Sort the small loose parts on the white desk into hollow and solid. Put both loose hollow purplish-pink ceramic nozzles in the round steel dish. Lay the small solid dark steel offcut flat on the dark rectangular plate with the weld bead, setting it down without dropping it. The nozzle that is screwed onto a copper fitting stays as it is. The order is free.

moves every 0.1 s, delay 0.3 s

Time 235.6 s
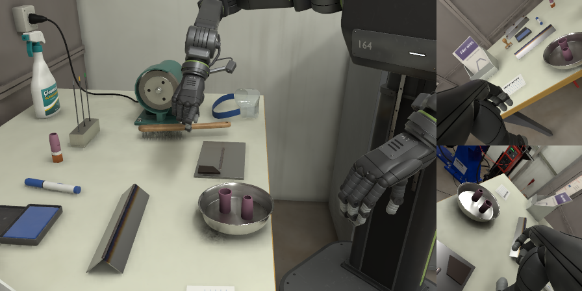C525 R484586458491600501483500401029t513510591i513568591m505536562r491534555l482533549e505521551 L553576364500600500599500514049t513492605i518430605m503430605r490429602l477427592e648515352

hold
hold
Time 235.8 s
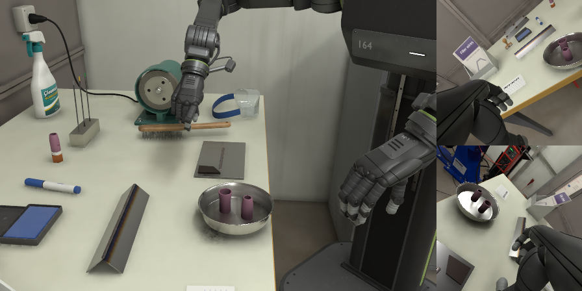C525 R484586458491600501483500401029t513510591i513568591m505536562r491534556l482533550e505521552 L553576364500600500599500514049t513492605i518430605m503430605r490429602l477427592e648515352

hold
hold
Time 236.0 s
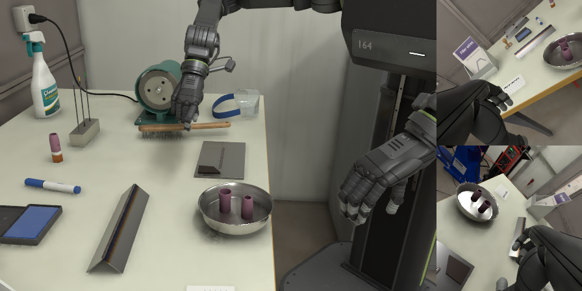C525 R484586458491600501483500401029t513510591i513568591m505536562r491534556l482533550e505521552 L553576364500600500599500514049t513492605i518430605m503430605r490429602l477427592e648515352

hold
hold
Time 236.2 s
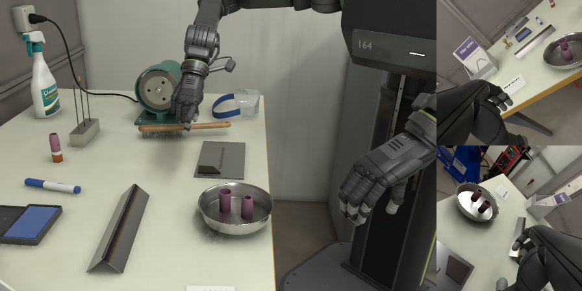C525 R484586458491600501483500401029t513510591i513568591m505536562r491534556l482533550e505521552 L553576364500600500599500514049t513492605i518430605m503430605r490429602l477427592e648515352

hold
hold
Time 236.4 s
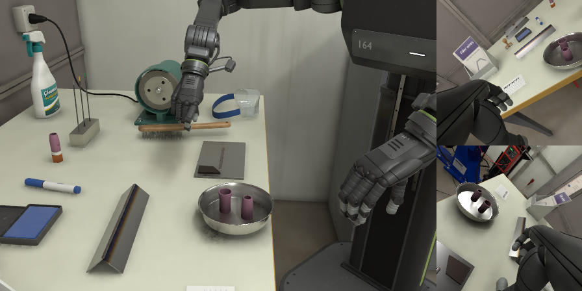C525 R484586458491600501483500401029t513510591i513568591m505536562r491534556l482533550e505521552 L553576364500600500599500514049t513492605i518430605m503430605r490429602l477427592e648515352

hold
hold
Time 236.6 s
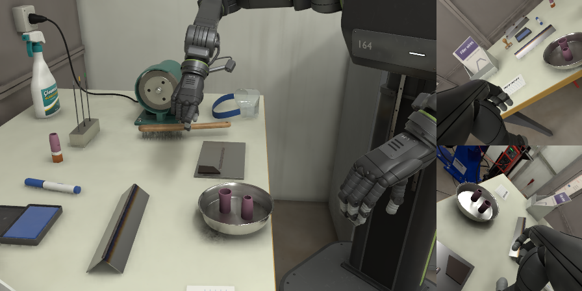C525 R484586458491600501483500401029t513510591i513568591m505536562r491534556l482533550e505521552 L553576364500600500599500514049t513492605i518430605m503430605r490429602l477427592e648515352

done
